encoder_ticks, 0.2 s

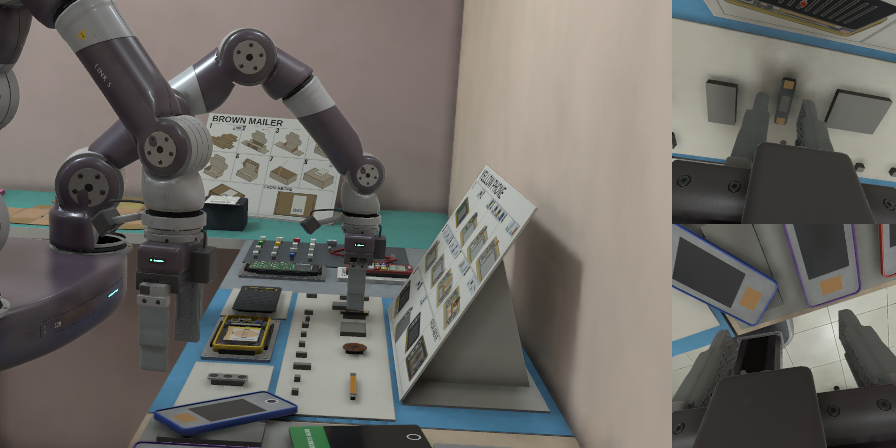R joints 7 9 5 127 0 40 -7, 354 -224 123, 0 0 -100, 0 -100 0, 94. L joints 21 46 -6 99 0 41 -11, 476 347 34, -1 0 -100, 16 -99 0, 28. Torso joints 661. Base. Camera 694 -1142 455, -17 97 -19, 98 18 5
2128,2150,2101,3491,2048,2499,1968,94,2285,2567,1983,3178,2049,2515,1918,28,661,0,0,2048

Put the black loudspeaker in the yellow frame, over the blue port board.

2127,2150,2101,3491,2048,2499,1968,94,2285,2573,1987,3176,2049,2509,1918,23,661,0,0,2048
